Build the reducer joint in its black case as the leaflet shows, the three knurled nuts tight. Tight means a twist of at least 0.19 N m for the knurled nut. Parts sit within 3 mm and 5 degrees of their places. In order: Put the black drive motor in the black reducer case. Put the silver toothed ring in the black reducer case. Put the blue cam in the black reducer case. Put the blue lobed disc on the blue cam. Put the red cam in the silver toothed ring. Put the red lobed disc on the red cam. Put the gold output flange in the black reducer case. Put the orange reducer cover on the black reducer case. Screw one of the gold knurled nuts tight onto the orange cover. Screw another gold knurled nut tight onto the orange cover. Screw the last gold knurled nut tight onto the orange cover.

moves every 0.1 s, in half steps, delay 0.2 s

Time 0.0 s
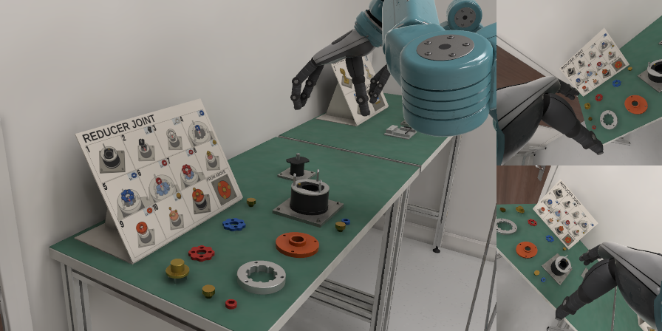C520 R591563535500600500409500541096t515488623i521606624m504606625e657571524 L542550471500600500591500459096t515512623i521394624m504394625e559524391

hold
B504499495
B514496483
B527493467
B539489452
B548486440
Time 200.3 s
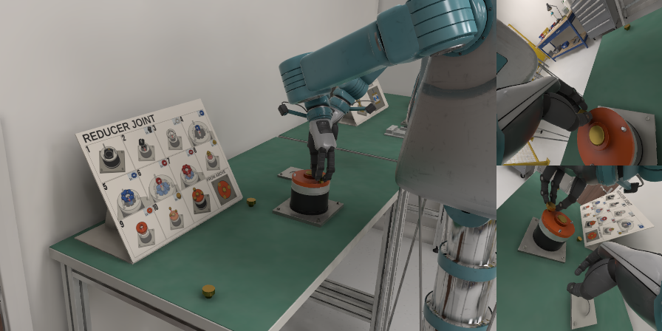C520 R560618598500600500412500452010t516529624i515565626m507543574e627518605 L551614548500600499473500596010t523465623i524443624m506437625e534546509

L508500503t498502500i500498500m500498500
Lt498502500i500498500m500498500
Lt497504500i500496500m500496500
Lt494506500i499493500m500497500
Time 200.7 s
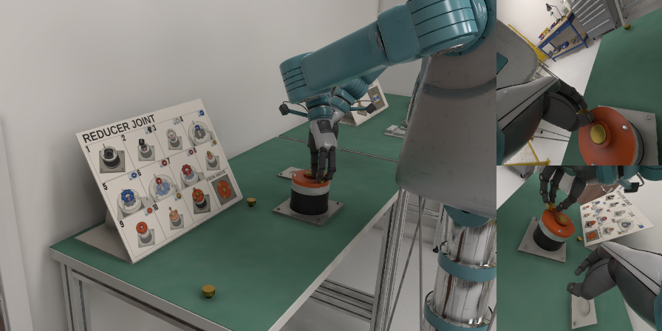C520 R560618598500600500412500452010t516529624i515565626m507543574e627518605 L552614549500600500473500596016t524468624i524440624m506435625e534546509

Lt491507501i499492501
Lt491506501m501500500
L500500500500498500500t496502500i500498500
L497502500500482500500t498502500i500501500e492496497
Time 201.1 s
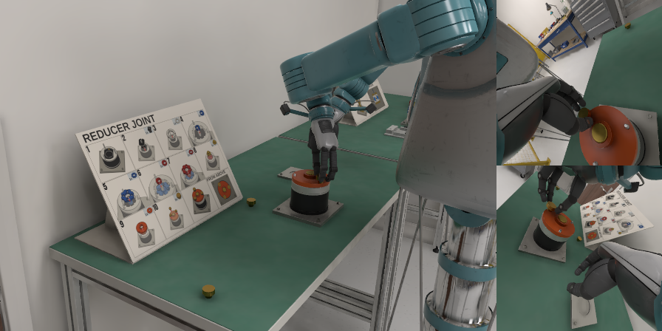C520 R560618598500600500412500452010t516529624i515565626m507543574e627518605 L553614549500600500473500596027t516474624i523431625m506432625e534546509

L499502502500462500500
L499500502500436500500
L500500500500414500500
L498502499500402500500t501503501
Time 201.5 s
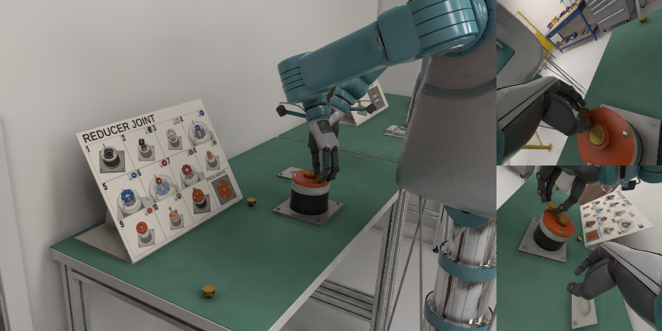C520 R560618598500600500412500452010t516529624i515565626m507543574e627518605 L553614549500600500449500586027t514474624i523432625m507432625e532547507

L498500499500400500500t501502501
L498502499500400500500e458518417
L500500500501398498500t501499500
L500500500503398500500
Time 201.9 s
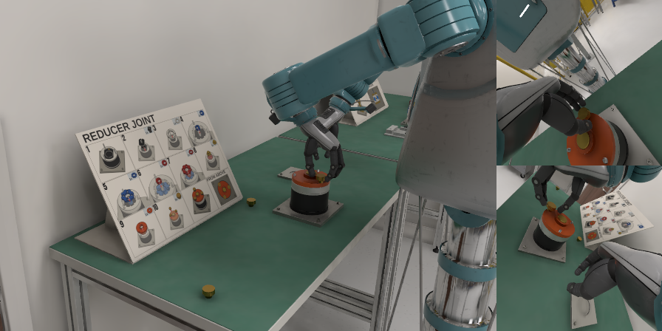C520 R560618598500600500412500452010t516529624i515565626m507543574e627518605 L552614549499600500405499531029t514476625i523432625m507432625e524551492

L501500498503400500500
L501500498501400498500
L500500500501402498500e486504419
L500500500501416498500
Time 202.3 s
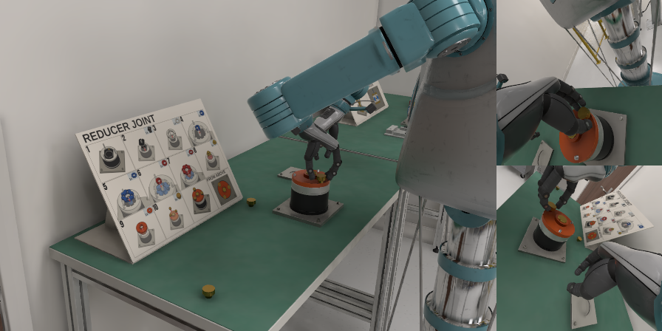C520 R560618598500600500412500452010t516529624i515565626m507543574e627518605 L552614549499600499413499450028t515475624i523432625m507432625e518555473

L503498500503436500500t500498500i500501500m500501500
L503502500503464500500t500494500i500504500m500505500
L500504500500486500500i500504500
L499504502t500495500i500505500m500505500
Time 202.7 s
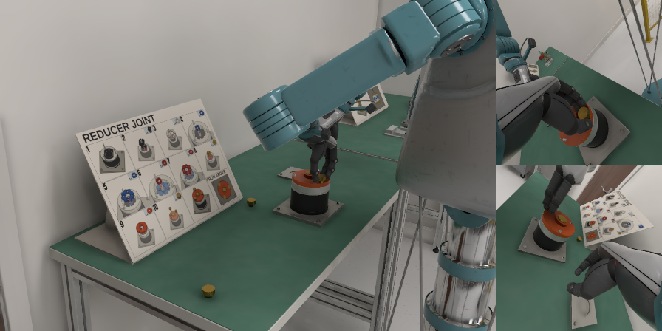C520 R560618598500600500412500452010t516529624i515565626m507543574e627518605 L553614549500600500438500421025t515473625i523434625m507434625e518556463

L500502500500502500500t501500500i500505500m500499500
L500502500500514500500t500495498i500501499m500502499
L500502500500528500500t502480493i499507497m499509496
L500502500500534500500t503468486i498514494m499515493
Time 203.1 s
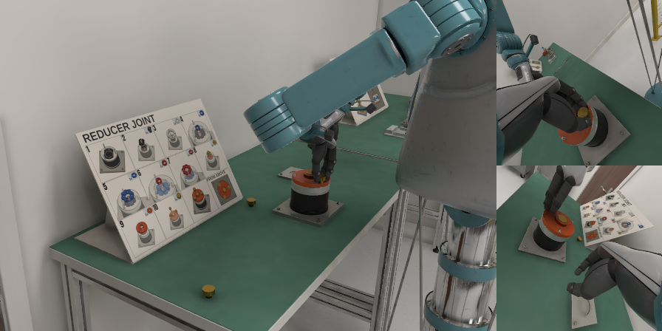C520 R560618598500600500412500452010t516529624i515565626m507543574e627518605 L552615549500600500436500423020t515471624i524437626m507436625e518555464

L500500500500534500500t503464483i497518493m499517492
L502500501500532500500t502465484
L503500500500528500500
L501500498500522500500m499514493
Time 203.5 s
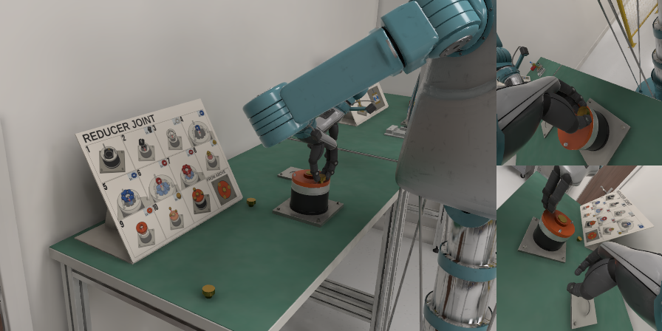C520 R560618598500600500412500452010t516529624i515565626m507543574e627518605 L552615549500600500420500440016t519468624i523437625m506439624e517554468

L501500498500520500500t498465483
L503500500500520500500
L503498500500520500500t496467484
L503498500500520500500
